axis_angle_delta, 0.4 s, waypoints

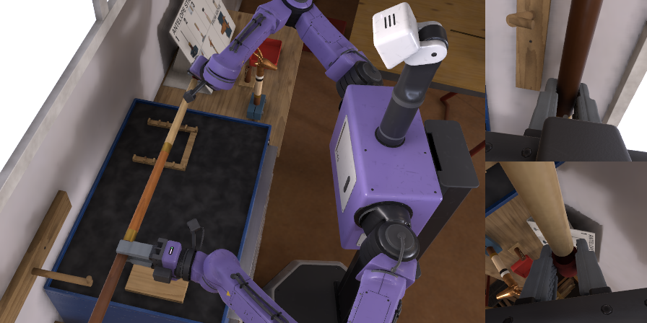R 510 -314 229, 34 -65 -68, 80 -18 57, 25. L 631 244 231, 98 -20 -2, 2 0 100, 22. Base. Camera 428 750 1237, -4 -60 -80, -100 -1 6

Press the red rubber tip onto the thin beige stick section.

right position: 0.1 0.6 0.1; rotation: -0.01 0.03 1.00 0.5; gripper: 1.5
left position: -0.1 0.0 0.1; rotation: -0.39 -0.92 -0.12 0.3; gripper: 0.0
base: 0.0 0.0 0.0
